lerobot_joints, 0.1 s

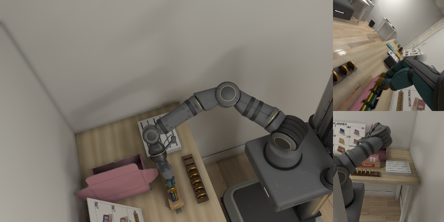R joints -125 -69 -111 73 -17 75 -92, 516 -25 953, -1 13 -99, -4 99 13, 0, tips 14 34 104, 17 45 105, 3 45 104. Torso joints 573. Base. Camera 544 518 2195, -7 -57 -82, -95 29 -12
{"j1.pos": -125.1, "j2.pos": -68.9, "j3.pos": -110.9, "j4.pos": 73.1, "j5.pos": -17.4, "j6.pos": 75.3, "j7.pos": -92.3, "grip.pos": 0, "thumb_x.pos": 13.9, "thumb_y.pos": 34.1, "thumb_z.pos": 103.8, "index_x.pos": 17.2, "index_y.pos": 45.3, "index_z.pos": 105.5, "middle_x.pos": 2.9, "middle_y.pos": 44.7, "middle_z.pos": 104.5, "t1.pos": 572.5, "forward.pos": 0.0, "left.pos": 0.0, "turn_left.pos": 0.0}

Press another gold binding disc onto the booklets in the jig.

{"j1.pos": -124.8, "j2.pos": -69.3, "j3.pos": -111.1, "j4.pos": 73.5, "j5.pos": -17.6, "j6.pos": 74.8, "j7.pos": -92.6, "grip.pos": 0, "thumb_x.pos": 13.9, "thumb_y.pos": 33.1, "thumb_z.pos": 103.8, "index_x.pos": 17.2, "index_y.pos": 46.3, "index_z.pos": 105.5, "middle_x.pos": 1.9, "middle_y.pos": 44.7, "middle_z.pos": 104.5, "t1.pos": 572.5, "forward.pos": -0.1, "left.pos": 0.1, "turn_left.pos": 0.0}
